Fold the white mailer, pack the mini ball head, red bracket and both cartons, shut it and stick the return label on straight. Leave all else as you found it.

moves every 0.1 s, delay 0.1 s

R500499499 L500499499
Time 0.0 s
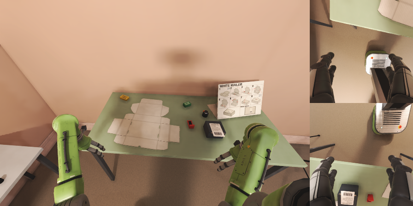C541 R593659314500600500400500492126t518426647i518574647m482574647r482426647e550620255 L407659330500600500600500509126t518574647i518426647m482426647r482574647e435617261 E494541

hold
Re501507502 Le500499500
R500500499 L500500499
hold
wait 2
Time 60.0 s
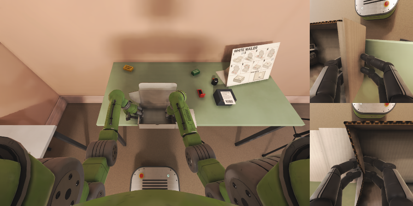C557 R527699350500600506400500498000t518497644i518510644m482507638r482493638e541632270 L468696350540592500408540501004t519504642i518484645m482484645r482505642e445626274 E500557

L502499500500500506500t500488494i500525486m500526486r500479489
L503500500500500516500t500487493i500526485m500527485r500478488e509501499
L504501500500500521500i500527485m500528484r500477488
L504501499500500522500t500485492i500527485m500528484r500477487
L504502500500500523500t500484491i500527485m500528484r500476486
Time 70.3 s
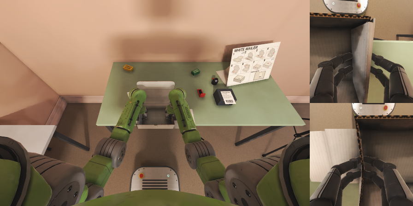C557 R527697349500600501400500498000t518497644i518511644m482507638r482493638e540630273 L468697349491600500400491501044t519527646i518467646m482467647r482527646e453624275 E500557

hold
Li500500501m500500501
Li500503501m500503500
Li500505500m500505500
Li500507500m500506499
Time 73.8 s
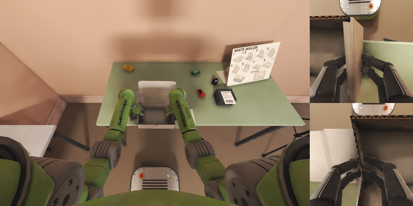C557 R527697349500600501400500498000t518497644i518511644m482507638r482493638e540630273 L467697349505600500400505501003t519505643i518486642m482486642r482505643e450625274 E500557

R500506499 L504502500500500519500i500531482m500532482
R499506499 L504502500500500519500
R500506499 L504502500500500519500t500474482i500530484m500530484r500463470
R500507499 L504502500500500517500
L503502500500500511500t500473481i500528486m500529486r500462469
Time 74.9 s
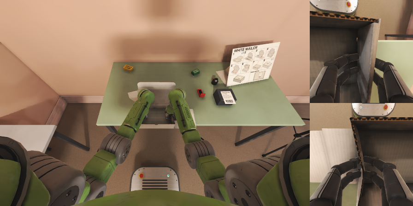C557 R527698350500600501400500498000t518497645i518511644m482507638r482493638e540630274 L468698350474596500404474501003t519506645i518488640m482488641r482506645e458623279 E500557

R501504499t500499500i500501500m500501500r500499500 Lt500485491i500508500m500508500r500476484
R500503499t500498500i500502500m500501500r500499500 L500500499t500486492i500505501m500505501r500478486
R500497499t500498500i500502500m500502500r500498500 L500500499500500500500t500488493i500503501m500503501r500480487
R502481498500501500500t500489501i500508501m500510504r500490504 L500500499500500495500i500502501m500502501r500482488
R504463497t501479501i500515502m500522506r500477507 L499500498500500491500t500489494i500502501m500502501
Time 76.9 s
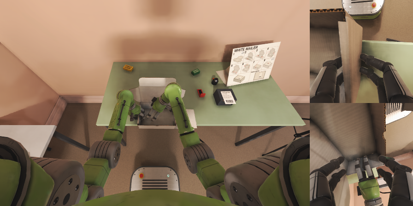C557 R486676347449586502484493401081t518451646i518549647m482549647r482451647e538631271 L467699349520598500402520501005t519503642i518482644m482482645r482502642e448625273 E500557

R475507505508485511500
R480507503504493507500
R485506501502498504500
R487506500501500502500
R489505501500501502500
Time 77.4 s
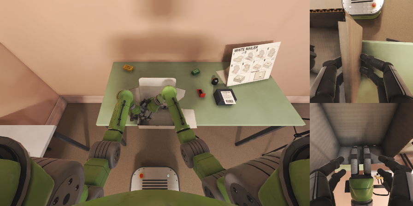C557 R476679349440580500499500400081t518451646i518549647m482549647r482451647e536632275 L467699349520598500402520501005t519503642i518482644m482482645r482502642e448625273 E500557

R493504500
Lt500497499i500509497
Lr500493497
R500499499
hold
hold
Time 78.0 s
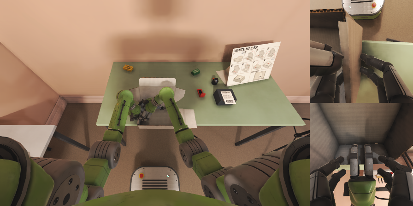C557 R473680349439579501499500400081t518451646i518549647m482549647r482451647e535632275 L467699349520598500402520501005t519503643i518482644m482482645r482503642e448625273 E500557

R500499499
R499499498
hold
Lm500510497r500493497
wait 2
R502504499
R503509499
R502511499 Lm500510496r500494497
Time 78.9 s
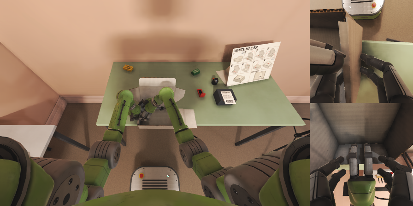C557 R474681349439579501499500400081t518451646i518549647m482549647r482451647e535633275 L467699349520598500402520501005t519503643i518482644m482482645r482503642e448625273 E500557

R501509499
R500509499 Li500509496
R500511498r500499500
R501511498m500497501
hold
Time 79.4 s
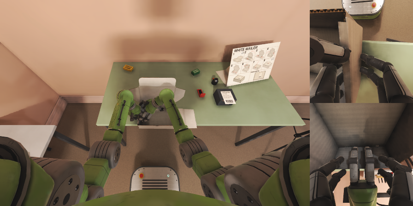C557 R473684350437578501498500400081t518451646i518549647m482551646r482452646e535633276 L467699349520598500402520501005t519504643i518482644m482482645r482503642e448625274 E500557

Lt500497499
R502509497500499498500m500495500
Rm500495501r500497501
Rm500494501 Lr500494498
R502508497
R502502496m500493501
R503496496r500497500
R504495498r500498500
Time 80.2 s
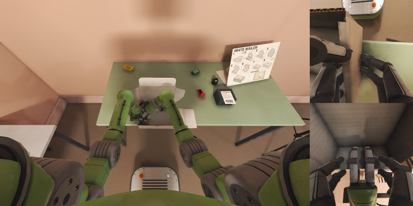C557 R474684349438578501498500400081t518451646i518549647m482549647r482450647e536633275 L467699350520598500402520501005t519503643i518482644m482482645r482503643e448625274 E500557

R504496499 Lt500498499r500495498
R503502499r500501500 Li500510497
R501507498m500500499
R501511498r500502500
R501514498m500501500
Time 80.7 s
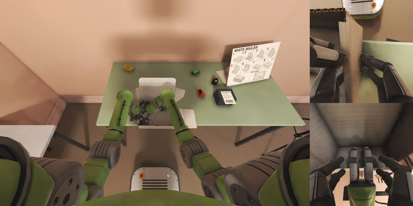C557 R474683349438578501499500400082t518451646i518549647m482546646r482450647e536633275 L467699349520598500402520501006t519504643i518482644m482482644r482503643e448625274 E500557

hold
Rm500500501 Li500509496m500510496
R502513496m500500502
hold
Lt500498499m500509496r500495498
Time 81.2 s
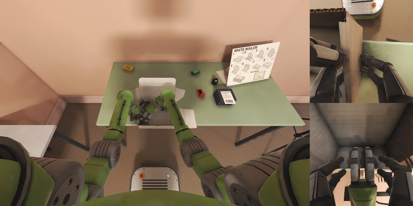C557 R474683350436577501499500400082t518451646i518549647m482549646r482452646e536633276 L467699350519598500402519501006t519504643i518482644m482482644r482503643e448625274 E500557

R501514495 Lt500499499i500504498m500504498r500498499
R501515495m500500502 L500499499t500501500i500499500m500499500r500501500
R501516495r500499500 L501499499t500501500
R502517494 Lt500502500i500498500m500498500r500502500
R502518494 L502498500t500502500i500498500m500498500r500502500
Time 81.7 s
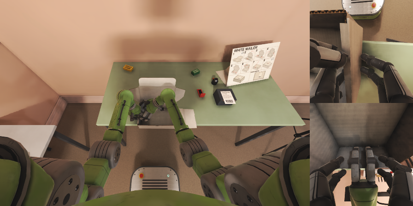C557 R474683350436577501499500400082t518451646i518549647m482549646r482452646e536633276 L467699350519598500402519501009t518506643i518481644m482480645r482505643e448625274 E500557

R501519494r500498501 Lt500504500i500496500m500496500r500504500
R501519494 L502498501t500517502i500490501m500490501r500517502
Lt500518503i500491502r500520503
R501516494m500500502 L500499501t500513503i500494502m500494502r500515503
R501513495r500498501 Lt500505501i500499501m500499501
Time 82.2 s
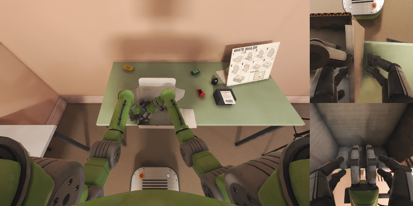C557 R474683350436577501499500400082t518451646i518549647m482548646r482451646e536633276 L468698350519598500402519501037t518524647i518471646m482470646r482524646e448625274 E500557

R501509495 Li500502501m500502501
R501505496 Li500503500m500504500
R501502496 Li500503500
R501499497m500502501
R501495497m500503500
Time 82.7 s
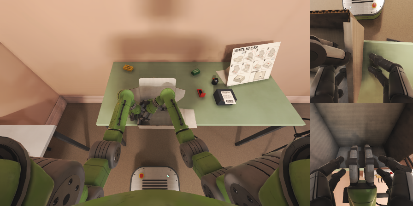C557 R475683349438578500499499400082t518451646i518549647m482547648r482450647e536633275 L468698349520598500402520501035t518525646i518474646m482474646r482525647e449625273 E500557

R501492498
R500492499r500501500
Rm500500499 Lm500501500
hold
hold
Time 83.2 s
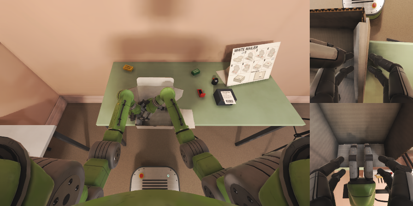C557 R475680349438579501499500400081t518451646i518549647m482549647r482450647e536632274 L468698349520598500402520501035t518525646i518474646m482474646r482525647e449625273 E500557

R499500499 Lm500500501r500499500
R498500499 Lt500496500i500506500m500499500r500495500
R497500499500501500500 Li500510500
R497499499 L499500499500501500500t500496500i500499500r500495500
R498499499 Lt500495499i500507498m500509498r500491498
R498500499 Lt500481492i500526488m500529489r500472487
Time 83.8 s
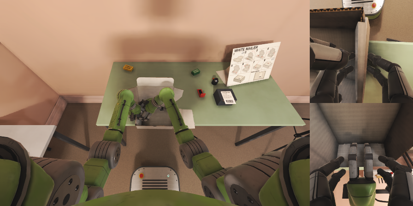C557 R473680349438579501498500400081t518451646i518549647m482549647r482451647e535632274 L468698349520598500402520502029t518521646i518476647m482474646r482520647e449625273 E500557

R499503499 L500499500t500471484i500545474m500544476r500458474
R500505499 Lt500471483i500544471m500542474r500459472
R501506499 Lt500479488i500533478m500533480r500468479
R501507498 Lm500532480
R501509498m500498500 Lr500468479
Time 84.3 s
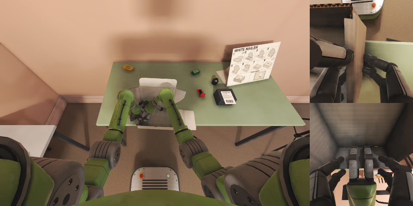C557 R473682349438578501498499400081t518451646i518549647m482551647r482451647e535633274 L468698349519598500402519502003t518509642i518490642m482489642r482508642e449625273 E500557

R502510498r500500499 L499496500500501500500
Rm500497500 Lt500480488
Rm500496500 L500495500500500500500t500481489i500531479m500530481r500469480
Rm500495501 Lt500482489m500529482r500471481
R502507497m500494501 L499494500t500482490i500530481m500529483r500471482
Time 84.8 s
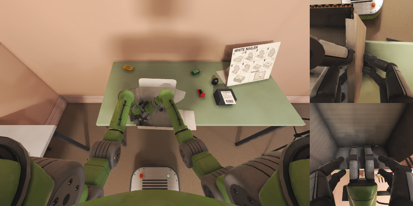C557 R473683349437578501498499400081t518451646i518549647m482552646r482451646e535633275 L468699349519598500402519502003t518510642i518490643m482489642r482508642e449625273 E500557

R502506497 L499494500t500485492i500526484m500525486r500475485
R503504497m500493501 L499496500t500491496i500518490m500517492r500483492
R504501497 L500497500t500497499i500510495m500509497r500491497
R504498498m500493501r500500501 L500499499t501500500i500506497m500505498r500496499
R504496499 Lt500502500i500503498m500502499r500499499
Rr500501501 L499500498t500503501i500501499m500499500r500501500
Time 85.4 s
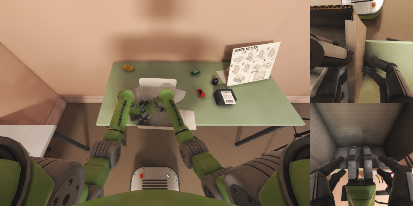C557 R474682348438579501498499400081t518451646i518549647m482546647r482450647e536633274 L468699349519598500402519502007t519512643i518489643m482488643r482510643e449625273 E500557

R501498500m500498500r500501500 Lt500503501i500499500m500498500r500502500
Rm500503500 Lt500503501i500497501m500497501r500503501
Rm500504500 Lt500499501i500502500m500502500r500497500
Li500502500m500502500
L501500499m500502500r500496500
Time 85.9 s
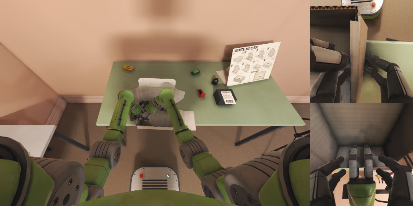C557 R474682349438579501498500400082t518451646i518549647m482547647r482451647e536633274 L468699349519598500402519502011t519514645i518487644m482486644r482512644e449625273 E500557

Lt500498500m500502500r500497500
Rm500501500 Li500503500
Lm500503500
Lt500498500r500497500
hold
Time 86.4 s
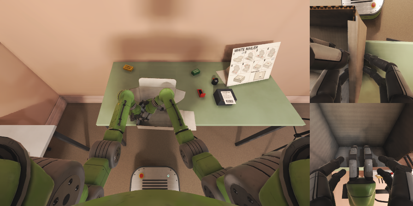C557 R474682349438579501498500400081t518451646i518549647m482548647r482451647e536633274 L468699349519598500402519502008t519513645i518489645m482487645r482511645e449625273 E500557

L501500498
Lr500497499
hold
hold
R500500498500503500500 Lr500498499
R501501497500505500500
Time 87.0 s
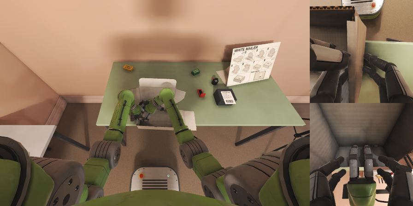C557 R474682349438579501498500400081t518451646i518549647m482548647r482451647e536633274 L468699349519598500402519502008t519512645i518489645m482487645r482510645e449625273 E500557

R501503497
R500505498
R500506499
R501508499
R501510498
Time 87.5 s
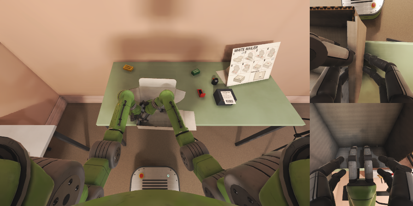C557 R474683349438578504494500400081t518451646i518549647m482550647r482452646e536634273 L468699349519598500402519502008t519512645i518489645m482487645r482510645e449625274 E500557

R501512497m500499500
R501513497r500498500
hold
hold
R502514496m500497501r500497501
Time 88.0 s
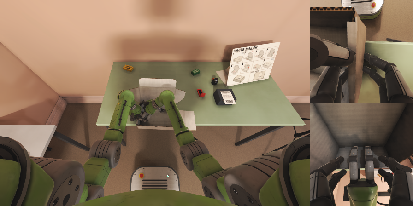C557 R473683350437577504494500400081t518451646i518549647m482551646r482453646e536634274 L468699350519598500402519502008t519512645i518488645m482487645r482510645e449625274 E500557

R502517495
R502520494m500496501r500496501
R502522494m500495502
hold
Rm500494503r500495502
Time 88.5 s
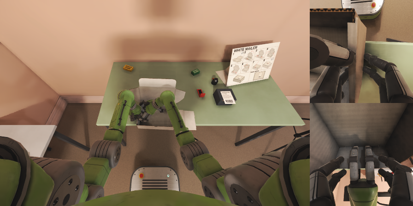C557 R473684350436576505493501400081t518451646i518549647m482551645r482453646e536634274 L468699350519598500402519502008t519512645i518489645m482487645r482510645e448625275 E500557

hold
Rm500494503r500495502
R502521494m500493502r500494501
R502516495m500493502
R502510496m500493502r500494501
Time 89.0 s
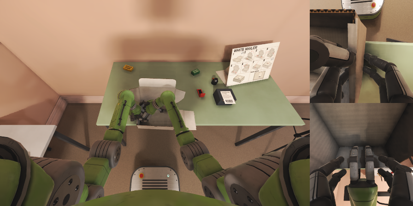C557 R473683350435576504494500400081t518451646i518549647m482549646r482452647e536634274 L468699350519598500402519502008t519512645i518489645m482487645r482510645e448625275 E500557

R501505497
R501499499
R501494500 L500500500
R501490501
R500490500m500502499r500501499
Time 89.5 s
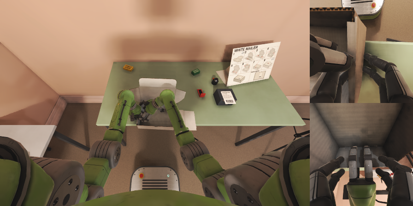C557 R474681349438579504494500400081t518451646i518549647m482544648r482447648e536633273 L468699349519598499402519502008t519512645i518489645m482487645r482510645e449625273 E500557

Rm500504499r500503499
Rm500505499r500504499
Rm500503499
R503498498500500499500t500503500i500498499m500499499
R516489495500501494500t500508501i500492500m500492500r500506500 Lt500499500i500501500m500501500r500499500
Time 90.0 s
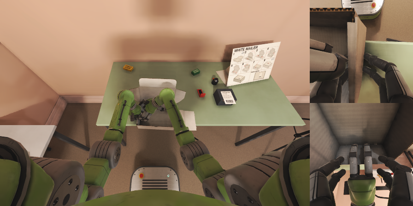C557 R474680348439579504494500400081t518452646i518548647m482548647r482451647e536633272 L468699349519598499402519502008t519512645i518489645m482487645r482510645e449625273 E500557

R529480491499503489500t500512500i500488500m500488500r500511500 L500499499t500501500i500499500m500499500r500501500
R536479490495509487500i500488500m500488500r500512500 Lt500502500i500498500m500498500r500502500
R536483490491517486500t500504500i500495500m500495500r500510500 L500498499t500503500i500498500m500498500r500503500
R535487491489524487500t500504500i500496500m500496500r500505500 L501497500500500502500t500503500i500498500m500498500r500503500
R534489492488528488500i500495499m500495499r500505499 L501496500500501504500t500506500i500494500m500494500r500507500
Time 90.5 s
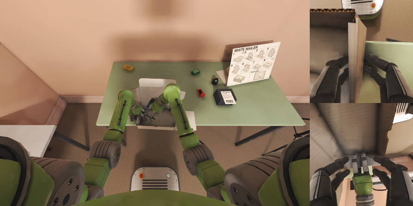C557 R492671344458591506471493405057t518463647i518537647m482536647r482464647e538630267 L468698349518598499402518502013t519515645i518486645m482485645r482513645e449625273 E500557

R535491492487530488500t500514497i500480496m500480496r500518496 L501495500501502504500t500512501i500487501m500488501r500513501
R536492492486530488500t500504499i500494499m500494499r500506499 L501495499501502504500t500512501i500487501m500488501r500514501
R541495493486530492500t500498500i500504501m500504501r500497501e505490500 L501495499500501504500t500509501i500490501r500511501
R547498495487530497500i500510502r500491502e509495500 L501495499500501504500r500506501
R556503496487530503500e514496497 L501495500500502504500i500497500e503501502
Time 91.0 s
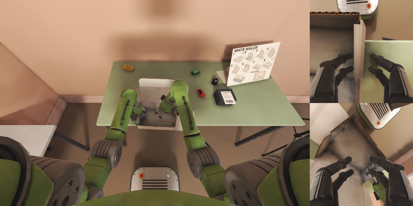C557 R512669341474596502425481437049t518467646i518532646m482531646r482468646e541626265 L468697349511599500401511505040t519528647i518473646m482472646r482528646e450624274 E500557

R563507497488530508500 L501496499500502504500m500499500
R566508497489529511500 L502497500500501503500i500499500r500501500
R566509497489529512500 L501499499
R566510497489529512500
R561508497490527511500
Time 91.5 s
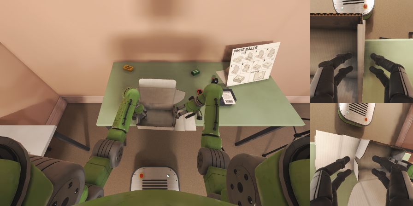C557 R545673339455589501411455489052t518466646i518534646m482534647r482466647e551623265 L468696349507600499400507507041t519529647i518471646m482472646r482529646e451625274 E500557

R539505498494518506500
hold
hold
hold
R499499499500500500500
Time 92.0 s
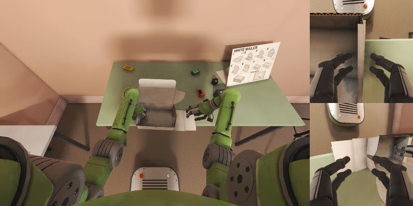C557 R555674339450587503414450506052t518466646i518534646m482534647r482466647e554623266 L468696349507600499400507507041t519529647i518471646m482472646r482529646e451625274 E500557

hold
R500499499 L500489499t500506500i500494500m500494500r500505500
L500470499501500502500
L503458499501500503500
L510459499500500503500
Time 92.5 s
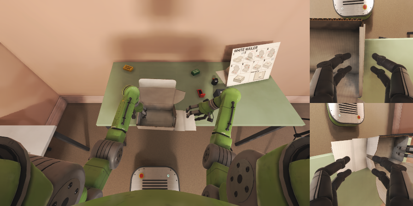C557 R555674338450586503414450506052t518466646i518534646m482534647r482466647e554623266 L469684349504600501400504506052t519534647i518466646m482466646r482533646e451622273 E500557

L524471499499500503500
L540488500499500503500
R510508493500497504500 L543508501
R527522481500494511500 L532526500500500501500
R537532473500492516500 L519539499
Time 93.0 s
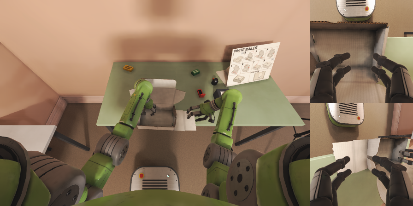C557 R560678335444583501417444502052t518466646i518534646m482534647r482466647e557623267 L485684349500600500400500506053t519534647i518465646m482466646r482534646e458619277 E500557

R536536472500491516500 L509544499
R526538478500493512500 L503541499501500500500
R511539487500496506500 L499532499
R493534494500498502500 L498521498
R477523499 L497510498
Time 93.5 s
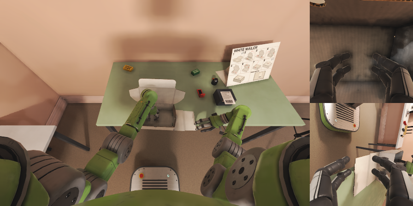C557 R568699326428570494431428494052t518466646i518534646m482534647r482466647e567628273 L488700350500600501400500506053t519534646i518466646m482466646r482534646e459624280 E500557

R470506502 Lm500499501
R471488504 Li500500501
R478473505 Lr500501501
R485463505e490492492 Li500500502
R486459506
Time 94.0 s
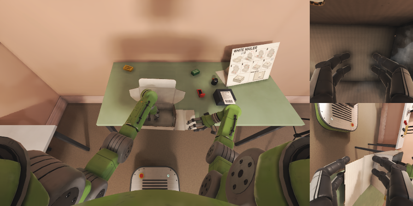C557 R557690328430571495429430494053t519465646i518534646m482534647r482465647e560628269 L488700351500600501400500506053t519534646i518466646m482466646r482534646e459624280 E500557

R481459506 Lm500499501
R476461506 Li500499502m500498501r500501501
R472464505r500503500
R468468505
R464473504
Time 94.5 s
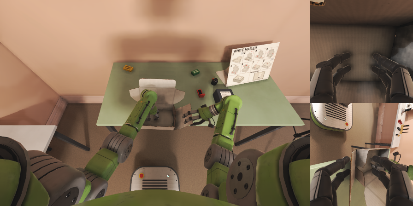C557 R545672331430571495429430494052t519465646i518534646m482534647r482464647e554621266 L488700351501600501400501506053t519535646i518466646m482466647r482534646e459624280 E500557

R462479503r500504499 Li500498502m500497501
R461485503 Lr500501502
R461490502r500504499
R461493502r500504500 Lr500502502
R482498501
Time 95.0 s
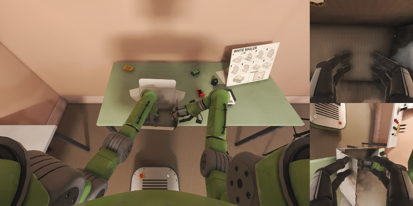C557 R525664332430571495429430494052t519465646i518534646m482534647r482466646e549620262 L488700351501600501400501506053t519535647i518466647m482466647r482533647e459624280 E500557

R518504500 Lr500503501
R546511499
R552518498 L498511497
R551524498500501500500r500499500
R548527498500502500500 Li500498501m500498500r500503501
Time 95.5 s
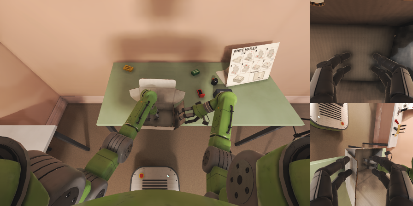C557 R543671331429570495430429495052t519465646i518534646m482534647r482468646e554620266 L488700351501600501400501506052t519535647i518466647m482466647r482534647e459624280 E500557

R549522499500508501500r500498500 Lr500503501
R554511500500516503500r500498500
R551512501500522505500 Lm500498500r500504501
R541526504501525507500
R521535510502521508500 Li500497501
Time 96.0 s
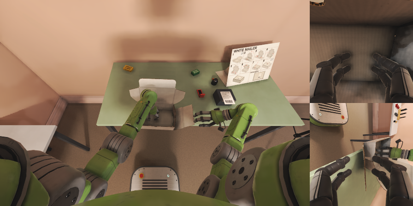C557 R568681332424563517438423514052t519465646i518534646m482534647r482466646e564624267 L488700351501600501400500506052t519535647i518466646m482465647r482534647e459624280 E500557

R498533516502514508500
R480522518502507507500
R470506517503502506500
R466495514503498505500
R465490512502495505500
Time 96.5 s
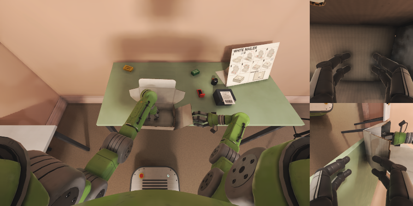C557 R559688340419552527451414516052t519465646i518534646m482534647r482466646e563630268 L488700351500600501400500506052t519534647i518466646m482465647r482534646e459624280 E500557

R465491511501492504500 Li500496502
R464495511501488502500 Lm500499500
R463499510500486500500 Lr500504501
R464501508500486499500
R466502505500489498500
